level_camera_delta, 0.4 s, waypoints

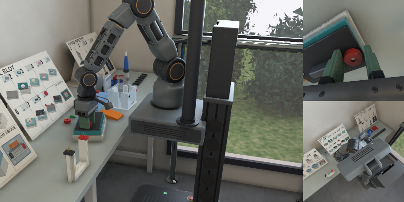R -236 531 1076, -2 100 -1, -24 -1 -97, 38. Base. Camera 605, 1 37 93, 100 -4 0

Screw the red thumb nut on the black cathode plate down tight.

R500500500502398500500 B500500500
